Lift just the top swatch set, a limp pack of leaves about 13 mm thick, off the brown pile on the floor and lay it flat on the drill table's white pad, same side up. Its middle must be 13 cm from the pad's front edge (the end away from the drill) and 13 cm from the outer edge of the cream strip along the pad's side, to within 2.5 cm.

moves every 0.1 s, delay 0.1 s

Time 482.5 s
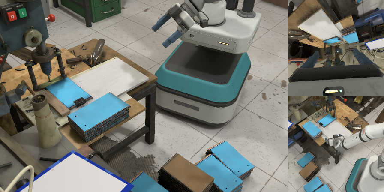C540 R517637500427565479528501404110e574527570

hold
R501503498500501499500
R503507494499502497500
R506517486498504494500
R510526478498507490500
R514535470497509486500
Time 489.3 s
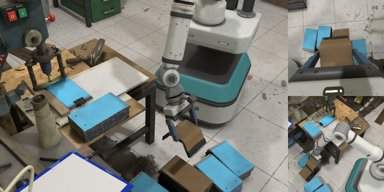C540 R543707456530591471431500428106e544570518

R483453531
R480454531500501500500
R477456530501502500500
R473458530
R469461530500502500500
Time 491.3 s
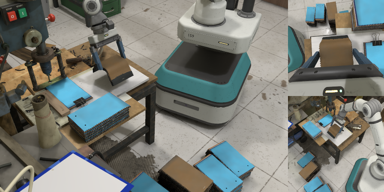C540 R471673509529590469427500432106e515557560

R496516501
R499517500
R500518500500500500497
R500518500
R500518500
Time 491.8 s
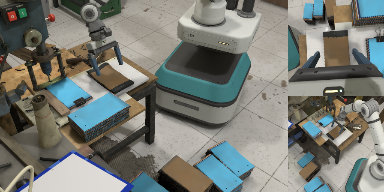C540 R470681509529590469427500432104e511562558

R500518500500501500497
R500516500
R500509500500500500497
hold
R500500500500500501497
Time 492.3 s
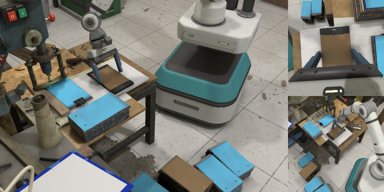C540 R470688509529590469426500432096e508565557

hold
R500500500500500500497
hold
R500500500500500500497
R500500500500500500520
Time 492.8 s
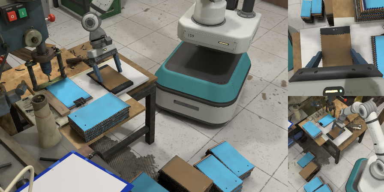C540 R469688509529591469426500432087e508565557

hold
hold
hold
hold
hold
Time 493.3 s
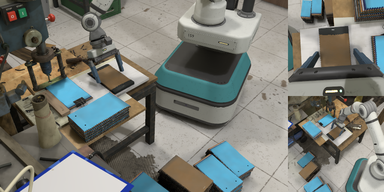C540 R469688509529591469426500432110e508565557

R501498501
R502498502
R502502501
R501507500
R500510500
R500508500
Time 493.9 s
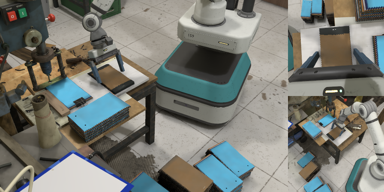C540 R470690510529591469426500432110e508566557

R500505500
hold
R500500500500500500497
hold
R499500500500500500497
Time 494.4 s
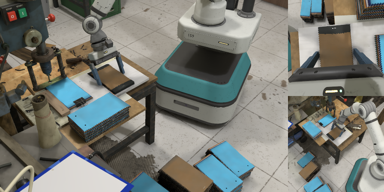C540 R470691510529591469426500432107e507567556

hold
hold
hold
R501494500
R501485500
R500472500
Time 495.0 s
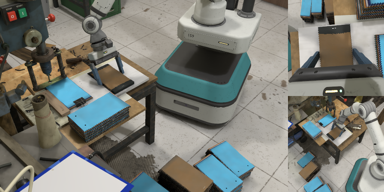C540 R470690510529591469426500432106e508565557

R500465500
R499469498
R499481496
R499497497
R500507499
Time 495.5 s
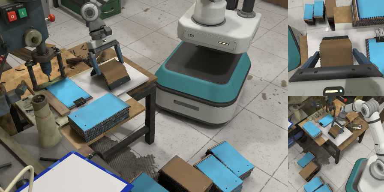C540 R470677509529591469426500432106e513559559

R500514500
R500515500
R500515500
R500514500
R500514500
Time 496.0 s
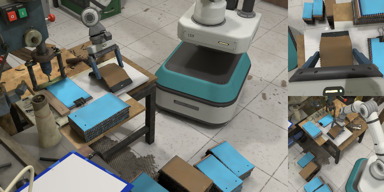C540 R470684509529591469426500432106e510564557

R500514500
R500513500
R500511500
R500507500
R500502500
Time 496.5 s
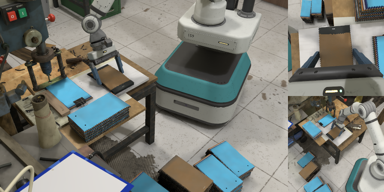C540 R470691509529590469426501432106e507567556

hold
hold
R500500500500500501504
hold
hold
hold
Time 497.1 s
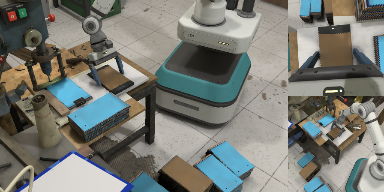C540 R470691509528591469426500432110e507567556

R500496500
R500490500
R501481501
R503472502
R509464506
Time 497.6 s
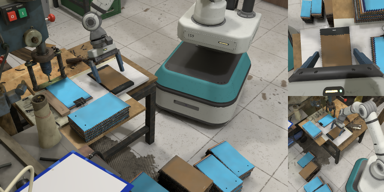C540 R470684509528591469426500432110e510563557

R517460512
R522460517
R524462518
R520470515
R514479510
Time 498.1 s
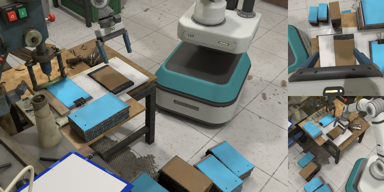C540 R480665516528591469426499433110e523547565

R507489506
R503495502
hold
hold
hold
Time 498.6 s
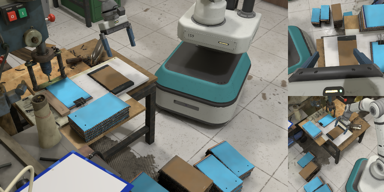C540 R482662518528591469426500432110e526544567

hold
hold
hold
hold
hold
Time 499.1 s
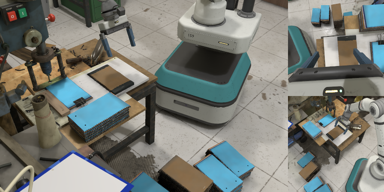C540 R482662518528591469426500432110e526544567

done
